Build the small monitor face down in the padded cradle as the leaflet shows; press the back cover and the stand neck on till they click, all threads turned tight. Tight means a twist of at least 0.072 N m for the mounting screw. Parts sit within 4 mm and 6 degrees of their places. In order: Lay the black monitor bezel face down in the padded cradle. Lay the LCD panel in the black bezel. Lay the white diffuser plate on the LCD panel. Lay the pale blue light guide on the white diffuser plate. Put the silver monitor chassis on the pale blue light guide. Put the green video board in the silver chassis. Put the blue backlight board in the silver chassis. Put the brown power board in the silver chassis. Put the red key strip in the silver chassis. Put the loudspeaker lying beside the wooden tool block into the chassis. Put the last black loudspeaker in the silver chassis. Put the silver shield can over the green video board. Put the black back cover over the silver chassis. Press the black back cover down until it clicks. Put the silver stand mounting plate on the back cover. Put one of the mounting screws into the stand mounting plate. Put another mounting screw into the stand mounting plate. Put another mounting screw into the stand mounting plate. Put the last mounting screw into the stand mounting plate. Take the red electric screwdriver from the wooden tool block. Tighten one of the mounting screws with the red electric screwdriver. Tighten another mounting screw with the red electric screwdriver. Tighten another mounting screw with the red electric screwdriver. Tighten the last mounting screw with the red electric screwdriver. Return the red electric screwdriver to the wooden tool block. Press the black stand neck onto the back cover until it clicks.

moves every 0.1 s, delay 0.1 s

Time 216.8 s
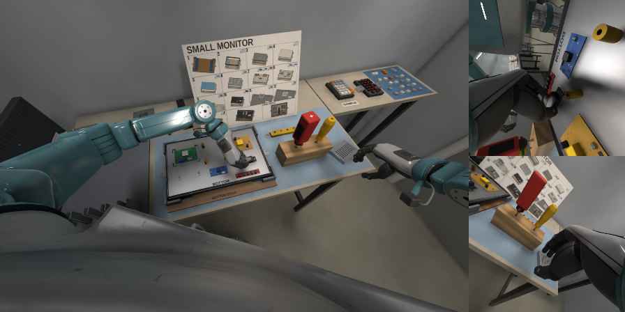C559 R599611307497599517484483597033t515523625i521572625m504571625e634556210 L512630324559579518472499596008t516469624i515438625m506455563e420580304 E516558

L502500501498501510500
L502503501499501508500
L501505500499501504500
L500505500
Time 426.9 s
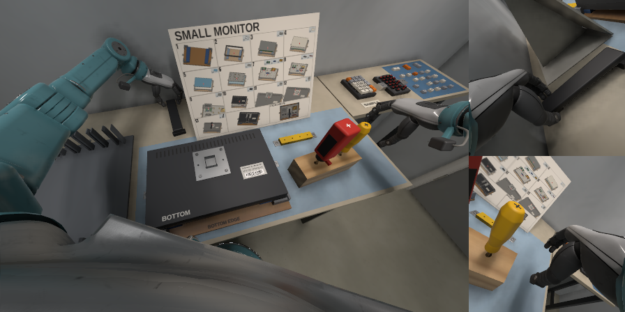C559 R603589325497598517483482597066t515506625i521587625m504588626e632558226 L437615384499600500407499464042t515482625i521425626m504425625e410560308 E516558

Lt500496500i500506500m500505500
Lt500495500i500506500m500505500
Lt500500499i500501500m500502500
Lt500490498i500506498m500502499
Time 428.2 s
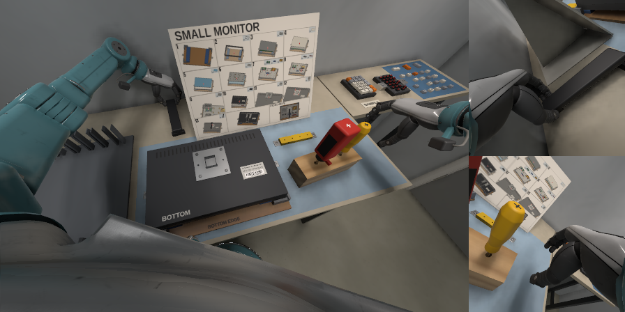C559 R603589325497598517483482597066t515506625i521587625m504587626e632558226 L437613384499600500407499464030t515477624i522432625m505431625e409559308 E516558

L500449498
L500447492499501499500
L500453481499502499500
L499470463498503499500
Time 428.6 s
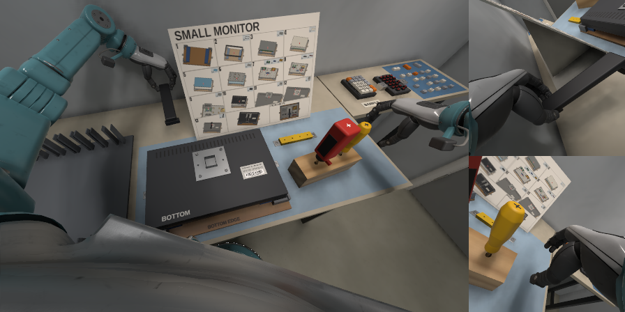C559 R603589325497598517483482597066t515506625i521587625m504587626e632558226 L437594382500600500406499465030t515477624i522432626m505431625e404552308 E516558

L499486446497503499500e456497464
L499496435497503499500e453493456
L501499432497504498500e457487453
R500500500 L506501435496504498500t504474492
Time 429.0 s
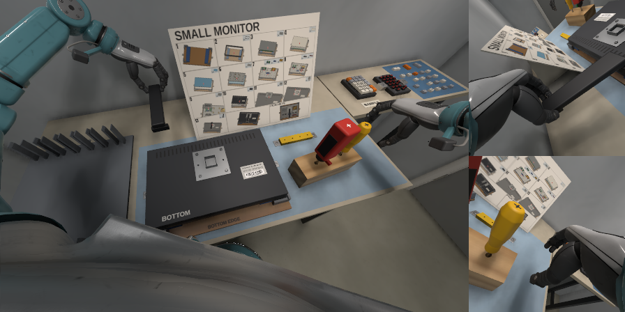C559 R603589325497598517483482597066t515506625i521587625m504588626e632558226 L437586362500600498405499468030t515477624i522432626m505431625e388549294 E516558

L512501441496504498500
L522500457497503499500
L529500473497503499500
L521501488
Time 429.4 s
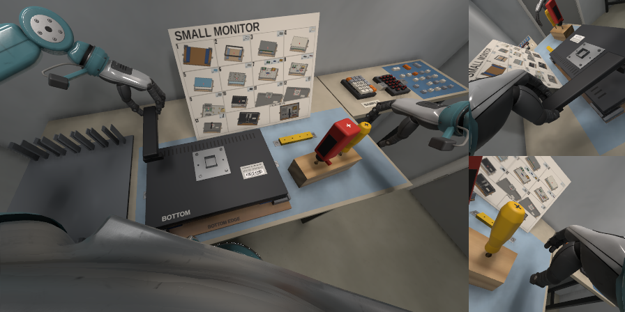C559 R603589325497598517483482597066t515506625i521587625m504588626e632558226 L442586339501600494404499473030t516477624i522432626m505431625e377543280 E516558

hold
L501500499
hold
B499499500
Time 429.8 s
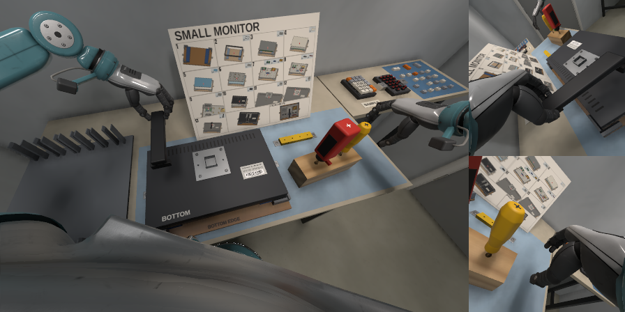C559 R603589325497598517483482597066t515506625i521587625m504587626e632558226 L447586335501600493403499475030t516477624i522432626m505431625e378544281 E516558

B497493500
B493481500
B488466500
B483455501
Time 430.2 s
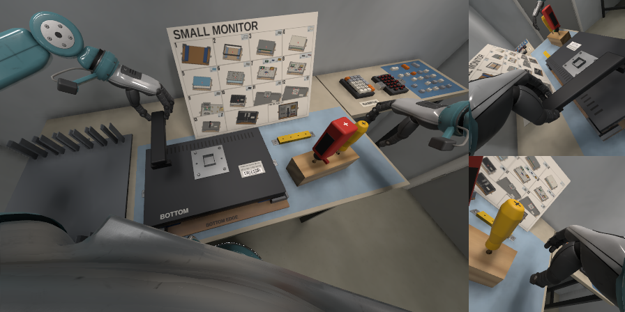C559 R603589325497598517483483597066t515506625i521587625m504588626e632558225 L447586335502600492403500475030t516477624i522432626m505431625e379544280 E516558

B480448501
B480445501
B480446500
B482451500
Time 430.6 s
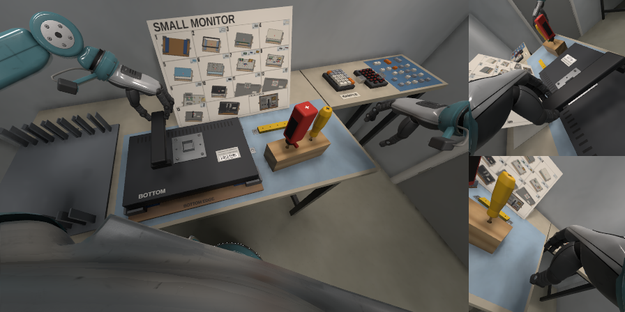C559 R603589325497598517483482597066t515506625i521587625m504587626e632558226 L447586335502600492403500475030t516477624i522432626m505431625e378544281 E516558

B485460500
B490472501
B495486501
hold
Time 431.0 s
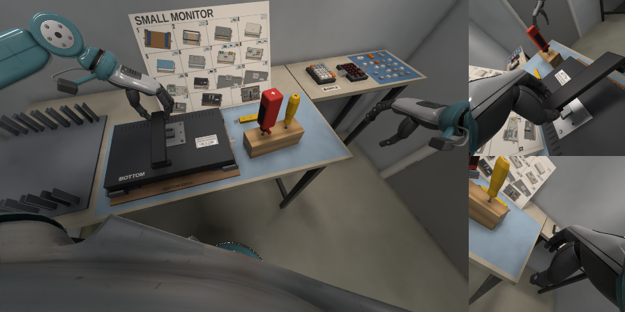C559 R602589325496598518483482597066t515506625i521587625m504587626e631558226 L447586335501600493403499475030t516477624i522432626m505431625e377544281 E516558

hold
hold
hold
hold
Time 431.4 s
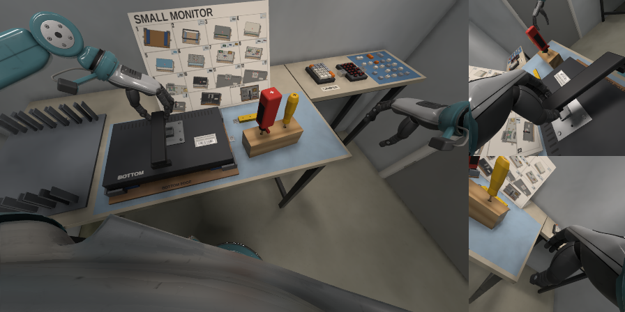C559 R603589325497598517483482597066t515506625i521587625m504588626e632558226 L447586335502600492403500475030t516477624i522432626m505431625e378544281 E516558

hold
L500502500
L501511500
L501520500
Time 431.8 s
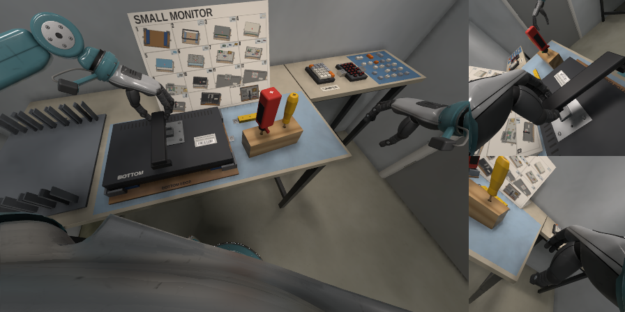C559 R603589325497598517483482597066t515506625i521587625m504587626e632558226 L447587335502600492403500475030t516477624i522432626m505431625e378544281 E516558

L500519500
L500511500
L500505500
hold
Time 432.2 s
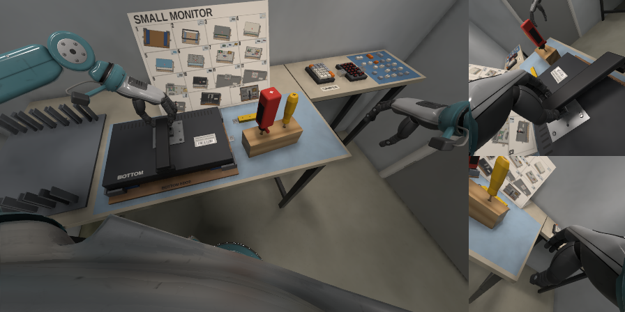C559 R603589325497598517483482597066t515506625i521587625m504588626e632558226 L447593335502600492403500475030t516477624i522432626m505431625e378545281 E516558

hold
hold
L501502500
L502506501
L501508501
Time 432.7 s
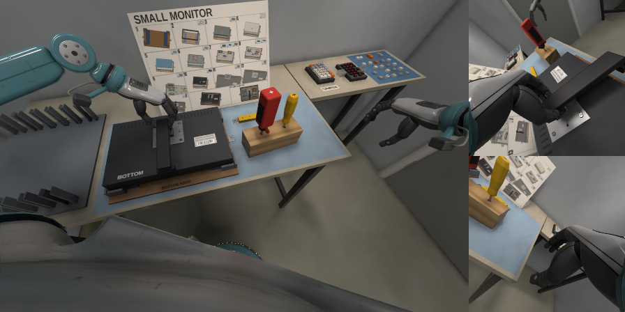C559 R603589325497598517483482597066t515506625i521587625m504588626e632558226 L448594335502600492403500475030t516477624i522432626m505431625e378546281 E516558

L500508501
L500507500
L500506500
hold
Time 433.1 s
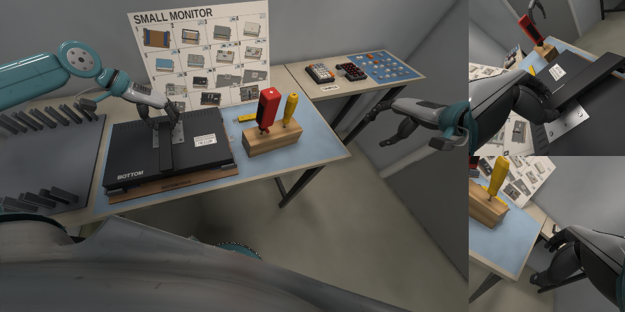C559 R603589325497598517483482597066t515506625i521587625m504587626e632558226 L448597336502600492403500475030t516477624i522432626m505431625e378547281 E516558

hold
hold
L500501500
L500503500
L500505500
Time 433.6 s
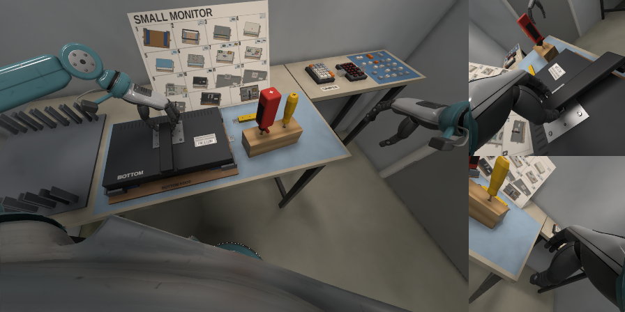C559 R603589325497598517483482597066t515506625i521587625m504587626e632558226 L448598336502600492403500475030t516477624i522432626m505431625e378547281 E516558

L500506500499500499500
L500508500
L500510500
L500512500
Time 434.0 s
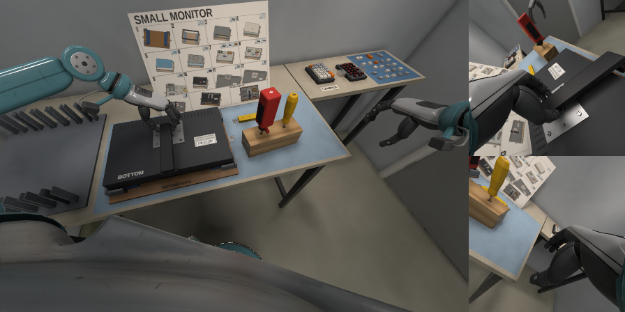C559 R603589325497598518483482597066t515506625i521587625m504587626e632558226 L448599336503600492403501475030t516477624i522432626m505432624e378547281 E516558

L500513500t501474492
hold
hold
L500509499
L500507499
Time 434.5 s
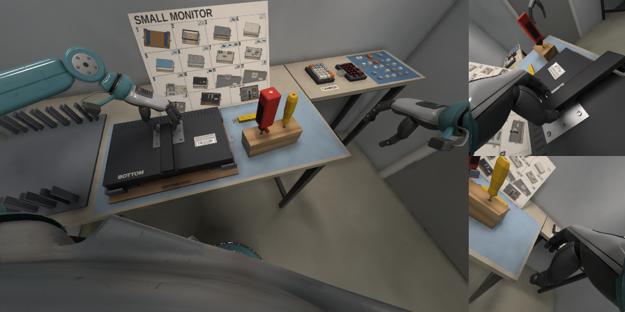C559 R603589325497598518483482597066t515506625i521587625m504587626e631558226 L448600336503600492403501475030t516478624i522433625m505433624e378548282 E516558

L499504499
L499500499
L500498500
L500497500
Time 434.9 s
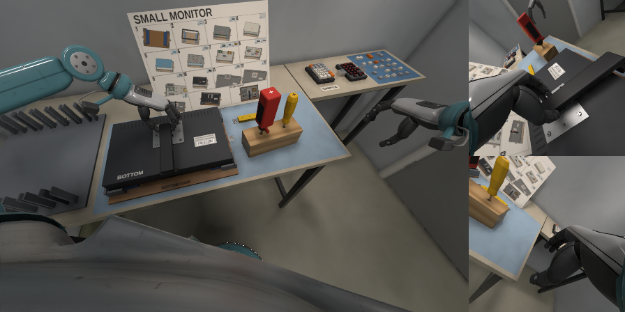C559 R603589325497598517483482597066t515506625i521587625m504587626e631558226 L448599336502600492403500475030t516478624i522433625m505432625e378547281 E516558

L500497500
hold
hold
L500499500
L500500500
hold
L500500500
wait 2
Lt501486497i499509498m500504499
Lt501500500i500501500m500501500
Lt500501500i500499500m500499500
Lt500501500i500498500m500498500
Lt500501500i500498500m500498500
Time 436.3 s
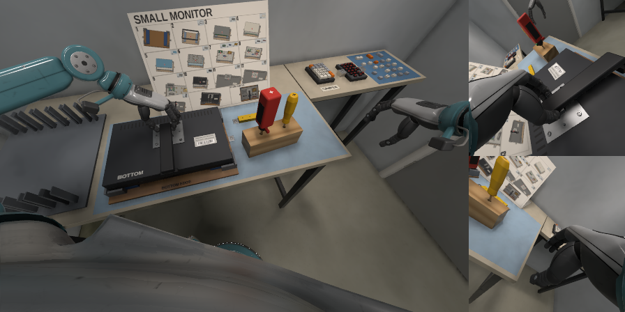C559 R603589325497598517483482597066t515506625i521587625m504587626e632558226 L448599336503600492403500475034t516480624i522431626m505431625e378547281 E516558

Lt500502500i500497500m500497500
Lt499508500i500491500m500492500
Li500490499m500491500
Lt499505500
hold
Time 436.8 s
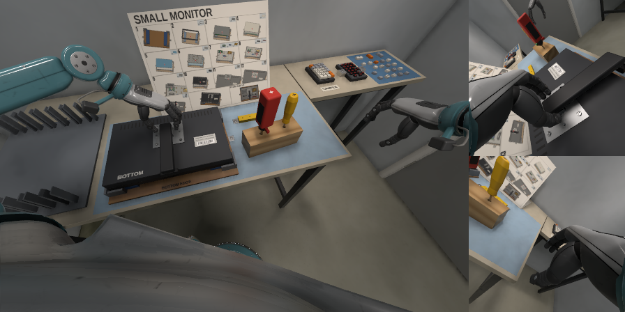C559 R603589325497598517483482597066t515506625i521587625m504587626e632558226 L448599336502600492403500475050t515486624i522421625m505422625e378547281 E516558

hold
Li499500500
hold
L500499500
hold
L500499500
L500495499
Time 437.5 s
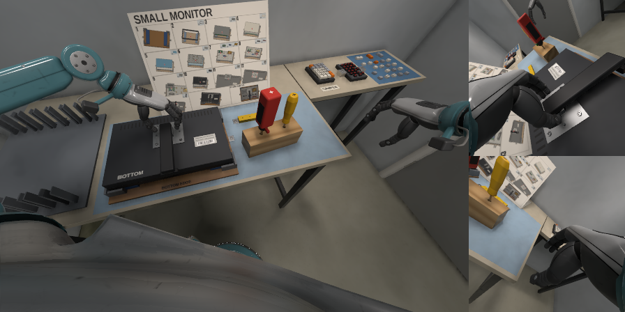C559 R603589325497598517483482597066t515506625i521587625m504587626e632558226 L448599336503600492403500475052t515487624i521419625m505420625e378547281 E516558

L500488499
L496480499
L489474497
L478473494
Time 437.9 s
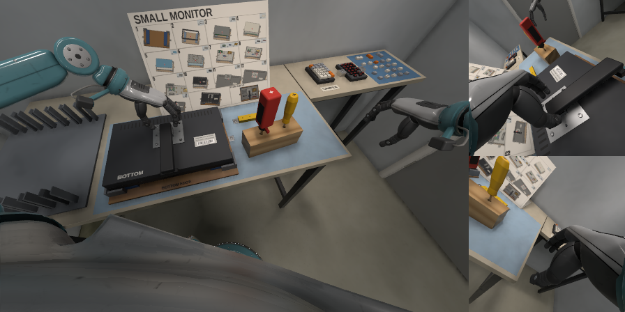C559 R603589325497598517483482597066t515506625i521587625m504587626e632558226 L447594335502600491403500475052t515487624i521419625m505420625e378546281 E516558

L467475490
L462477489
L462479489
L469483492
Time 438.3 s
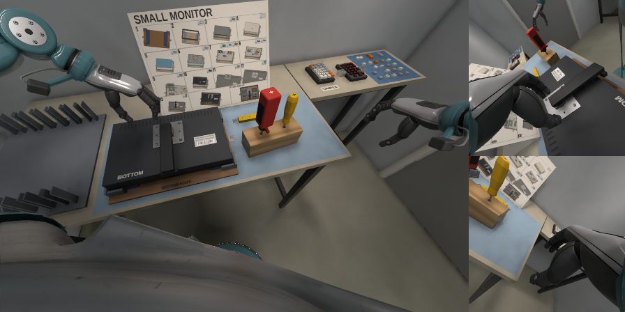C559 R603589325497598517483482597066t515506625i521587625m504587626e632558226 L435583332503600492403500475052t515487624i521419625m505420625e373537272 E516558

L479489494
L489494497
L495498499
hold
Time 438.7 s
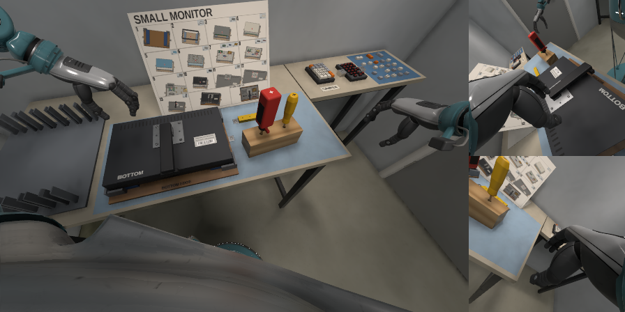C559 R603589325497598517483482597066t515506625i521587625m504587626e632558226 L425578329503600492403501475052t515487624i521419625m505420625e371531266 E516558

L500500500
hold
hold
hold
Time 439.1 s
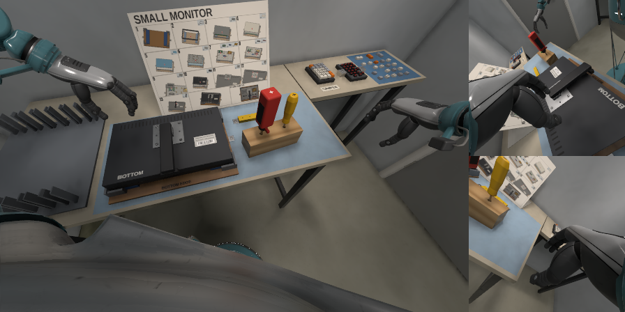C559 R603589325497598517483482597066t515506625i521587625m504587626e632558226 L425578329503600492403500475052t515487624i521419625m505420625e371531265 E516558

hold
hold
hold
hold
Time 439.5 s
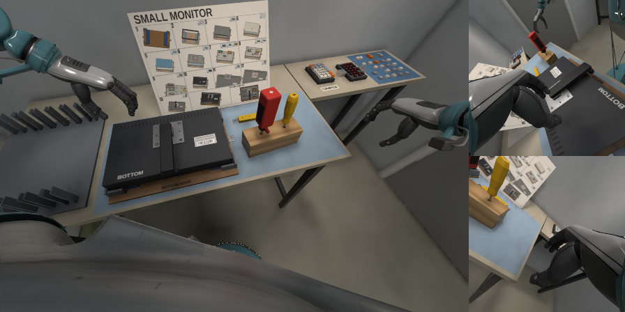C559 R603589325497598517483482597066t515506625i521587625m504587626e632558226 L425578329502600492403500475052t515487624i521419625m505420625e371531266 E516558

done
